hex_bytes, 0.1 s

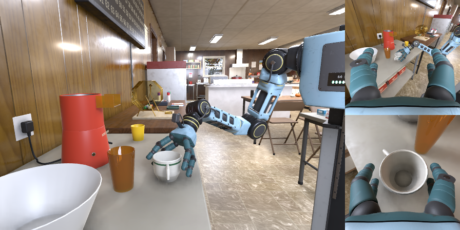R -15 245 550, -47 63 -62, -80 0 60, 112, tips 19 -64 131, 19 64 131, -19 64 131, -19 -64 131. L 260 -32 221, -60 7 80, 80 -5 60, 112, tips 19 66 131, 19 -66 131, -19 -66 131, -19 66 131. Camera 288, 0 18 98, 100 2 0

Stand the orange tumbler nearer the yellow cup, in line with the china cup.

84080B731800800800000800800800800800800800800800800800800800800800800800800000800800800800800800800800800800800800
